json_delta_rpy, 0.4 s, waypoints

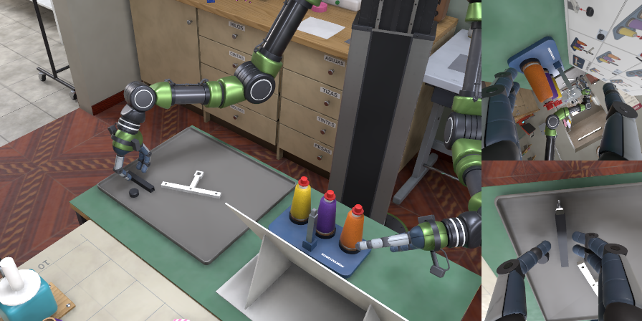R 506 -618 869, -4 2 -100, -94 34 4, 32, tips 0 -25 145, 12 24 147, -12 24 147. L 626 88 958, -7 -78 -62, 70 -48 53, 126, tips 0 75 145, 12 -74 147, -12 -74 147. Base. Camera 1405 45 1787, -73 -27 -63, -35 94 0

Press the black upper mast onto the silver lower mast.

{"right": {"position": {"x": -0.6, "y": -0.7, "z": -6.8}, "rotation": {"roll": -0.2, "pitch": 0.0, "yaw": 0.0}, "thumb": {"thumb_x": 0.0, "thumb_y": 0.1, "thumb_z": 0.0}, "index": {"index_x": 0.0, "index_y": -0.7, "index_z": -0.1}, "middle": {"middle_x": 0.0, "middle_y": 0.1, "middle_z": 0.0}}, "left": {"position": {"x": 0.1, "y": 0.2, "z": -0.1}}, "base": {"forward": 0.1, "left": 0.0, "turn_left": 0.0}}
